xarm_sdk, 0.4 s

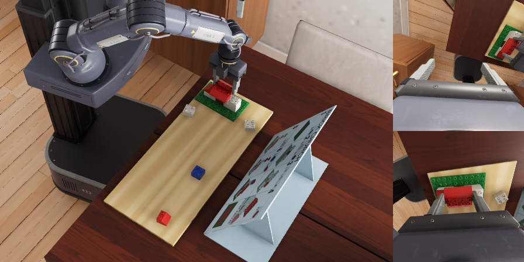R 500 -20 83, -1 0 -100, 97 -26 -1, 63. L 478 204 246, 0 0 -100, 0 -100 0, 110. Base. Camera 797 -1137 1391, -20 56 -81, 93 36 3
right.set_servo_cartesian([499.8, -20.2, 83.4, -179.7, 0.4, 75.1])
right.set_gripper_position(483)
left.set_servo_cartesian([477.7, 204.1, 246.3, 180.0, 0.1, 0.0])
left.set_gripper_position(850)
base.move(0.0, 0.0, 0.0)

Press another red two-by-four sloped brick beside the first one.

right.set_servo_cartesian([499.3, -20.8, 76.5, -179.7, 0.4, 75.1])
right.set_gripper_position(406)
left.set_servo_cartesian([477.6, 204.2, 246.5, 180.0, 0.1, 0.0])
base.move(-0.1, 0.0, 0.0)
